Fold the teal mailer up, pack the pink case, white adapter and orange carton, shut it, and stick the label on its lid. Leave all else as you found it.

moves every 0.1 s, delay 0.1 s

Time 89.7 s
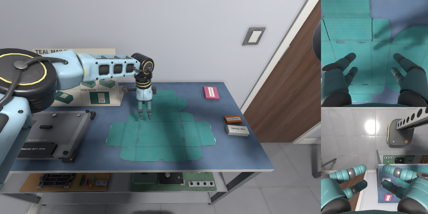C544 R617540254500600500400500500028t519478609i519523609m481523609r481477609e549504282 L481609359500600500500500600081t519549631i519452631m481452631r481548631e434534301 E500545

Le487532506
Le489535505
Le492536504
Re499501500 Le494537502
Le499537500
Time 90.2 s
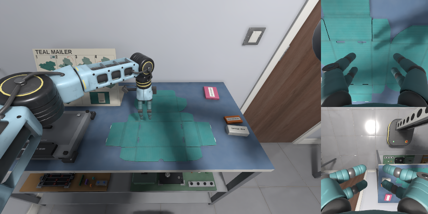C544 R617540254500600500400500500028t519478609i519523609m481523609r481477609e549504282 L481609359500600500500500600081t519549631i519452631m481452631r481548631e429546302 E500545

Le501535500
hold
hold
hold
hold
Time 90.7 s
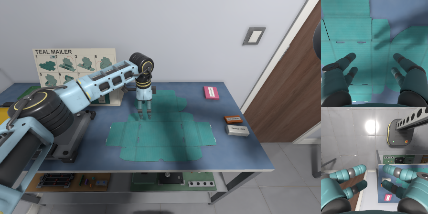C544 R617540254500600500400500500028t519478609i519523609m481523609r481477609e549503282 L480609359500600500500500600081t519549631i519452631m481452631r481548631e428557302 E500545

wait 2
R499501497499501500500
R499503494496503501500
R498506490493506502500
R498508486490509503500e509515515
R497510482486513503500e513521520
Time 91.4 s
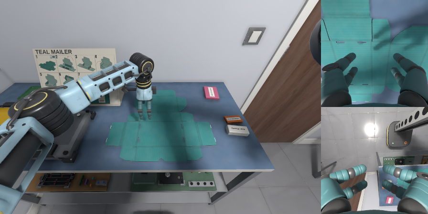C544 R617541252498600495400499505028t519478609i519523609m481523609r481477609e549505283 L481609359500600500500500600081t519549631i519452631m481451631r481548631e428557303 E500545

R495511477482516504500e516527523 Le502504500
R493511472478520504500e518533525
R490508467474523503500e521540526
R487504464471526502500e523546526
R483499462467528501500e525553525
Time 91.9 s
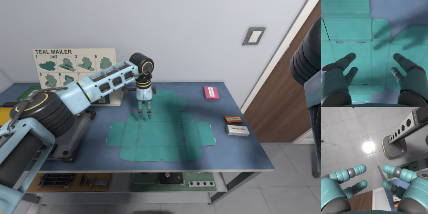C544 R614545241489594469405499531028t519478609i519523609m481523609r481477609e556515292 L481609359500600500500500600081t519549631i519452631m481452631r481548631e428558302 E500545

R478493462464531500500e528560522
R473486463460533498500e530568518
R468478467457536495500e532573512
R462470474454537492500e534577504
R457464483451538488500e535581495
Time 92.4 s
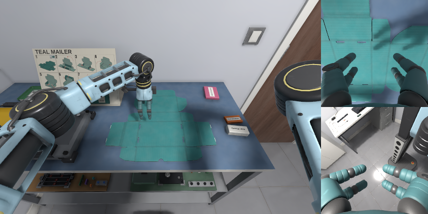C544 R603540226468568434428528564028t519478609i519523609m481523609r481477609e568539300 L480609359500600500500500600081t519549631i519452631m481452631r481548631e428558302 E500545

R452460495448538485500e536583485
R448458508446538481500e538582474
R443460523444538477500e539579463
R436465541441537471500e540572452
R423474565437536461500e541562443
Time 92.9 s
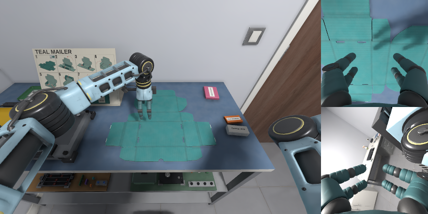C544 R582523227439525425477585547028t519478609i519523609m481523609r481477609e583571294 L480609359500600500500500600081t519549631i519452631m481452631r481548631e428558302 E500545

R411493584438531453500e539545443
R407519590445524448500e535526451
R411546584454516447500e529512463
R418569570461511448500
R425584555467510447500
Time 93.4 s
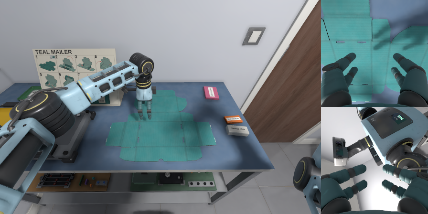C544 R547526261427517434546584470028t519478609i519523609m481523609r481477609e597589274 L480609359500600500500500600081t519549631i519452631m481451631r481548631e428558302 E500545

R429592541472511446500e503498499
R430593532479515443500e491497513
R428589525487519441500e478495527
R428583522496523441500e468490537
R431578519505527443500e463484541
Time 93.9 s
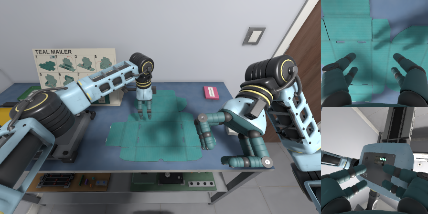C544 R518563277440546435578515439028t519478609i519523609m481523609r481477609e596589275 L480609359500600500500500600081t519549631i519452631m481451631r481548631e428558302 E500545

R438573519513529447500e460478541
R447568519520531452500
R457561521526531458500
R466554523530531465500e463471529
R473546525533529472500e466469525
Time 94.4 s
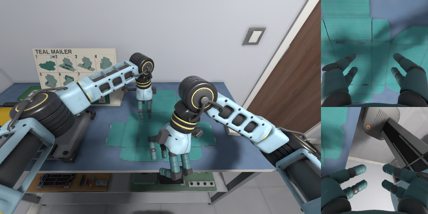C544 R496594286469589467545483412028t519478609i519523609m481523609r481477609e581581291 L481609358500600500500500600081t519549631i519452631m481451631r481548631e428558302 E500545

R480539527535526479500e469471520
R485531527535523484500e471473516
R489523526533519489500e475474513
R491517525530516493500e477476510
R493512522527513496500e480481507
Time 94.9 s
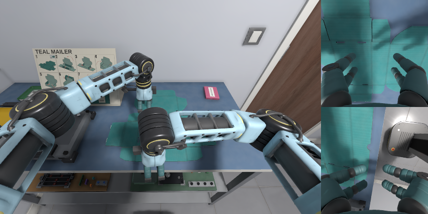C544 R489609298493598517511518402028t519478609i519523609m481523609r481477609e568570299 L481609359500600500500500600081t519549631i519452631m481451631r481548631e428558302 E500545

R495508519523510498500e483484505
R497504515519507499500e488486504
R498502511514504500500e493488503
R499501507509502500500
R499500503
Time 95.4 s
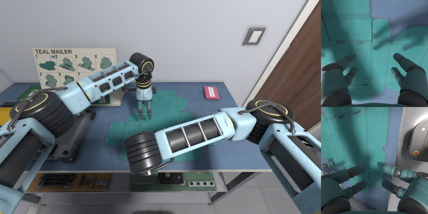C544 R487612306500589545501545411028t519478609i519523609m481523609r481477609e561564301 L481609359500600500500500600081t519549631i519452631m481451631r481548631e429558302 E500545

hold
hold
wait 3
R502499499
hold
hold
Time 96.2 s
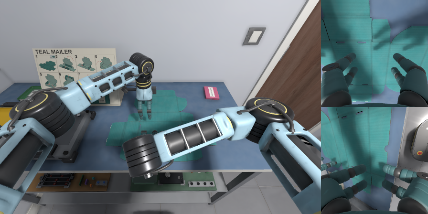C544 R487612307500588547501547412028t519478609i519523609m481523609r481477609e561563302 L481609359500600500500500600081t519549631i519452631m481451631r481548631e428558302 E500545

hold
R500502499 L500502499
R499513499 L500513498
R499525500 L500527498
R499535500 L499538498
R499538500500501501500 L499542498
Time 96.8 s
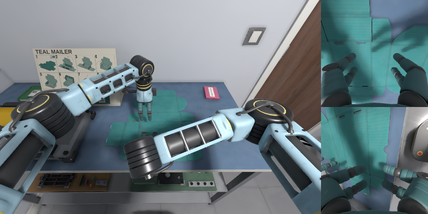C544 R487615307500588547501547412028t519478609i519523609m481523609r481477609e561564302 L481613358500600500500500600081t519549631i519452631m481452631r481548631e428560302 E500545

R499536500 L499537498
R499532501 L500530498
R500525503 L500524498
R500517506 L500519498
R501510509 L500516498
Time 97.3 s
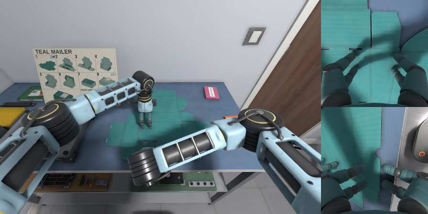C544 R487630308500588547499547412028t519478609i519523609m481523609r481477609e560570300 L480627358500600500500500600081t519548631i519451631m481451631r481548631e429566301 E500545

R501507513
hold
R501504510i500504504m500504504 Lt500498501r500499501
Lt500497501i500497501m500497501
Ri500505505m500505505
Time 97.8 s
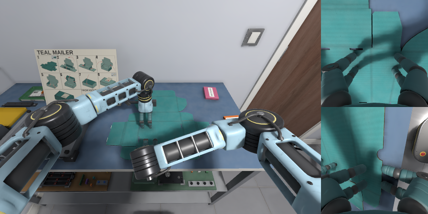C544 R487631312500589546499546411025t519478609i519520606m481520606r481477609e561571302 L480627360500600500500500600081t519550631i519453631m481453631r481549631e430566303 E500545

Ri500506505m500505505
Ri500506505m500506505 Li500497501
R501503506i500506505m500506505 L500515500t500497500m500496500
R501501509i500507506 L500513500i500496500
R501495511m500506506 Lt500496500
R501488512 Lr500499501
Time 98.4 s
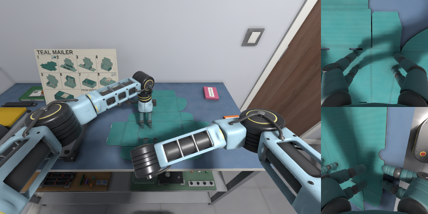C544 R487631312500589546500546411028t519478609i519522608m481522608r481477609e561571302 L480627360500600500500500600081t519549631i519452631m481452631r481549631e430566303 E500545

R501480515 Lt500497501
R500473520m500500501
R500468527i500496499m500496498 Li500496501m500496501r500500501
R500470536i500493496m500492496
R501479540i500490494m500490494 Lm500495500
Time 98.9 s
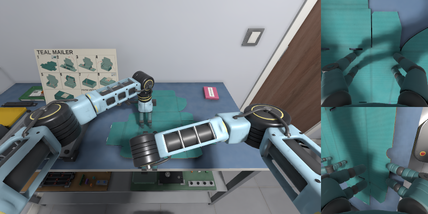C544 R487622316500589545500545411038t519478609i519532616m481532616r481477609e562567303 L480627360500600500500500600080t519549631i519453631m481453631r481549631e430566304 E500545

R501494539i500489493m500489493 Li500493500r500498500
R503511533502501501500i500491495m500491494 L500513501m500493499
R507523523501500502500m500495498 Li500492499m500498499r500497500
R516525515501500502500i500501503m500500503 Li500492500m500502500
R529524512500500502500i500506506m500505505 Lt500499500i500492500
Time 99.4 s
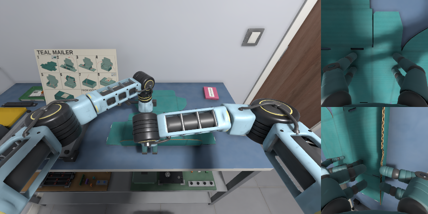C544 R487617326498589546499546411020t519478609i519514603m481515603r481477609e564564303 L480627360500600500500500600078t519547631i519453631m481448631r481549631e431566303 E500545

R541521512500500502500i500512508m500509506 Lt500499500i500491500
R543505512500500504500i500510506m500506504e547496488 Lm500502500
R541500512498500506500i500507504m500504503 Lt500502500
R537498516496500510500 Lm500503500
R530499521494499513500 Lt500503500i500492499
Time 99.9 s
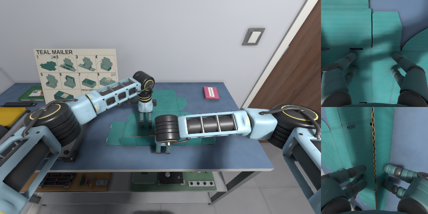C544 R500622329495589545498545411031t519478609i519525610m481524610r481477609e579565299 L480627360500600500500500600078t519546631i519452631m481450631r481547631e430566303 E500545

R523500526494499515500i500499500 Lm500501500
R515501525495499513500i500497499m500498499 Lt500504500r500501500
R508502519497500509500i500496498m500498499
R505493507497503506500t500487509i500509507m500512508r500487509 Lt500504500
R507478497494508506500t500479519i500526520m500525521r500474522 Li500495500m500500501
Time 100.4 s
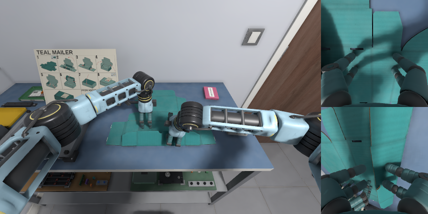C544 R508622337479590537491536407033t519478609i519528612m481524610r481477609e592565293 L480627360500600500500500600083t519547631i519449631m481452631r481549631e430566303 E500545

R510464489490512508500t500478519i500528520 Lt499503500i500502500m500499501
R513456483488515509500i500519515 Li500505500r500499500
R515457482487516509500t500493505i500504506m500507505 Lt499505500i500507500
R517465484486516509500i500496500e519485487
R519474487486516509500i500495498m500500501 Li500505501m500499502
